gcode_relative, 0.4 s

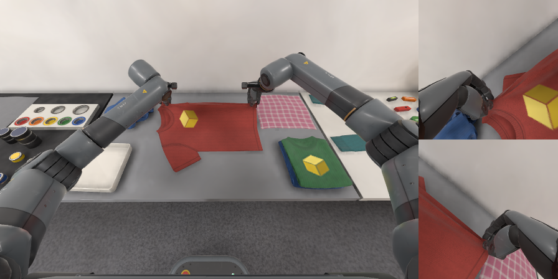R 725 -186 866, 1 0 -100, 100 1 1, 0, tips 17 42 121, 24 58 125, 6 58 125, -13 53 121. L 726 186 866, 2 0 -100, -100 0 -2, 0, tips 17 -44 120, 25 -58 124, 6 -57 123, -13 -53 121. Base. Head 0 50. Camera 128 0 1328, 64 0 -77, 0 -100 0

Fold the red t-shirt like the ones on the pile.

T1 G91 G1 X13.8 Y0.8 Z62.9 A-0.1 B-4.5 C0.1 S0.5
T1 M100 (ring) 0.1 -1.5 0.0
T2 G91 G1 X13.3 Y0.3 Z64.2 A0.3 B-3.8 C-0.1 S0.0
